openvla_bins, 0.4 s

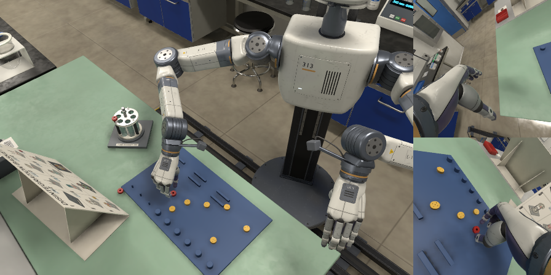R -118 178 1153, 5 67 74, -37 70 -61, 15, tips 15 26 124, 15 68 126, 7 43 74, -10 40 66, -21 39 60. L 308 211 838, 6 67 74, 36 -70 61, 96, tips 15 12 123, 21 -106 124, 4 -106 125, -13 -107 122, -28 -104 102. Base. Camera 1008, -6 -67 -74

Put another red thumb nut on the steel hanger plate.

129 136 137 128 128 128 40 128 128 128 128 128 128 128 128 128 128 128 128 128 128 128 128 128 128 128 128 128 255 128 128 128 128 128 128 128 128 128 128 128 128 128 128 128 128 128 128
